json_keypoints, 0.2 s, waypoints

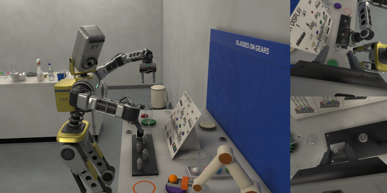R 373 -45 65, 45 -5 -89, 4 -100 7, 40. L 432 126 338, 2 -67 -74, -100 -2 0, 60. Base. Camera 383 -1530 769, 1 95 -31, 100 -2 -2
{"right": {"points": [319.7, -39.4, 172.0, 372.3, -15.0, 62.8, 374.6, -74.6, 66.9]}, "left": {"points": [429.3, 206.7, 427.3, 391.6, 125.2, 338.2, 471.7, 127.2, 338.5]}, "base": [0.0, 0.0, 0.000]}

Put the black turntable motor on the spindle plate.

{"right": {"points": [310.8, -48.0, 164.6, 370.7, -36.4, 60.7, 371.4, -56.8, 60.8]}, "left": {"points": [428.8, 206.6, 427.4, 391.0, 125.1, 338.3, 471.0, 127.4, 338.2]}, "base": [0.6, 0.0, 0.000]}
